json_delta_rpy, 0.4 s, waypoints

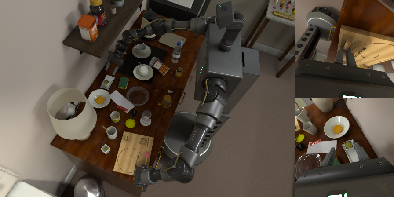R 727 -96 148, 31 66 -68, 91 -42 0, 60. L 343 525 35, -1 -53 -85, 100 -2 0, 11. Base. Camera 342 865 1458, 4 -51 -86, -98 -18 6

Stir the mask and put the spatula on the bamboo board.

{"right": {"position": {"x": 0.1, "y": -0.1, "z": -0.1}}, "left": {"position": {"x": 0.2, "y": 0.3, "z": -1.4}, "rotation": {"roll": 0.7, "pitch": -0.4, "yaw": -0.2}, "grip": 0.20}, "base": {"forward": 0.2, "left": 0.0, "turn_left": 0.0}}
